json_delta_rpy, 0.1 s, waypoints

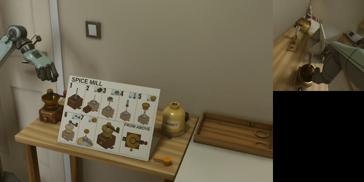R 231 471 207, -1 13 -99, 80 59 7, 22, tips 21 27 128, 23 84 130, 8 52 84, -13 50 73. Base. Camera 1735 481 848, -87 24 -43, 26 97 2

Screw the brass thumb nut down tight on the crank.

{"arm": {"position": {"x": 23.6, "y": -2.7, "z": 4.5}, "rotation": {"roll": 0.7, "pitch": 4.5, "yaw": -1.8}, "grip": 0.20, "thumb": {"thumb_x": 0.2, "thumb_y": -0.4, "thumb_z": 0.1}, "index": {"index_x": -0.2, "index_y": 0.8, "index_z": 0.1}, "middle": {"middle_x": 0.0, "middle_y": 0.6, "middle_z": 4.1}, "ring": {"ring_x": 0.0, "ring_y": -1.6, "ring_z": 6.3}}, "base": {"forward": 0.1, "left": 0.0, "turn_left": 0.0}}
